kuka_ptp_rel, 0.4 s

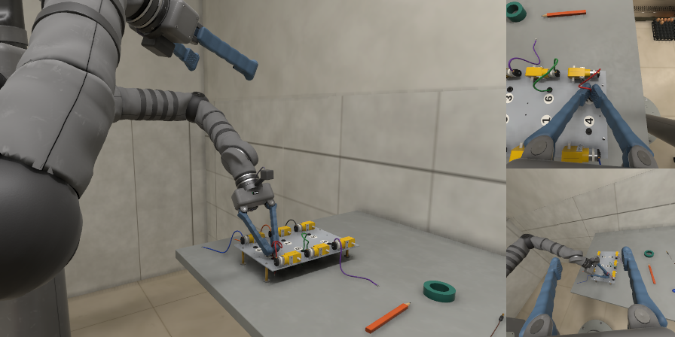R joints 63 46 -20 142 -126 90 14, 424 -82 478, 56 75 -35, 75 -64 -17, 124. L joints 90 43 -115 110 -117 36 -5, 537 67 67, 29 -52 -81, -93 -36 -10, 1. Camera 441 -742 402, 6 98 -17, 100 -7 0

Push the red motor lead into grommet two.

L: PTP_REL {A1 0.01, A2 0.01, A3 0.02, A4 0.04, A5 -0.06, A6 0.04, A7 0.03}
L: GRIP(17.7)
